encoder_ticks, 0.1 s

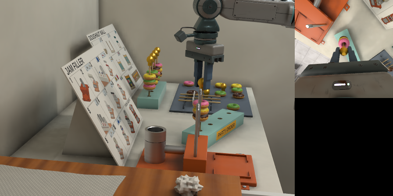R joints -55 67 -79 57 64 94 148, 642 291 183, 0 -2 -100, 52 -86 1, 26. Torso joints 520. Base. Camera 923 1522 485, -9 -96 -27, -100 9 2
1425,2807,1145,2695,2775,3120,3731,26,520,0,0,2048

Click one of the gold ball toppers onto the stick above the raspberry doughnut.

1424,2811,1147,2699,2773,3115,3729,24,521,0,0,2048
